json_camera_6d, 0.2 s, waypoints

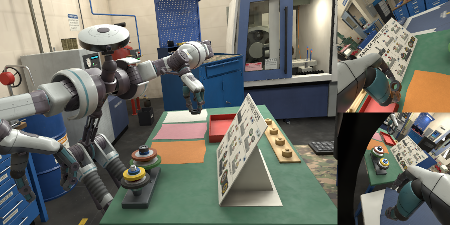R -290 179 656, 11 96 27, 80 -24 55, 58, tips 21 18 154, 30 97 155, 6 97 155. L 123 -15 1272, 11 95 28, -62 -16 77, 19, tips 22 -29 153, 23 -82 155, 9 -56 79. Base. Camera 546, -11 -95 -28
{"right": {"position": [-0.290, 0.179, 0.656], "rotation": [-0.596, -0.156, 0.788, 0.796, -0.244, 0.554], "gripper": 0.058, "thumb": [0.021, 0.018, 0.154], "index": [0.030, 0.097, 0.155], "middle": [0.006, 0.097, 0.155]}, "left": {"position": [0.123, -0.015, 1.272], "rotation": [-0.776, 0.258, -0.576, -0.622, -0.157, 0.767], "gripper": 0.019, "thumb": [0.022, -0.029, 0.153], "index": [0.023, -0.082, 0.155], "middle": [0.009, -0.056, 0.079]}, "base": [0.000, 0.000, 0.000]}

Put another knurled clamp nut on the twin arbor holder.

{"right": {"position": [-0.290, 0.180, 0.657], "rotation": [-0.596, -0.160, 0.787, 0.795, -0.252, 0.552], "gripper": 0.058, "thumb": [0.022, 0.018, 0.154], "index": [0.030, 0.097, 0.155], "middle": [0.006, 0.097, 0.155]}, "left": {"position": [0.099, -0.002, 1.237], "rotation": [-0.759, 0.262, -0.596, -0.641, -0.147, 0.753], "gripper": 0.003, "thumb": [0.023, -0.040, 0.151], "index": [0.025, -0.071, 0.152], "middle": [0.009, -0.055, 0.079]}, "base": [0.000, 0.000, -0.001]}
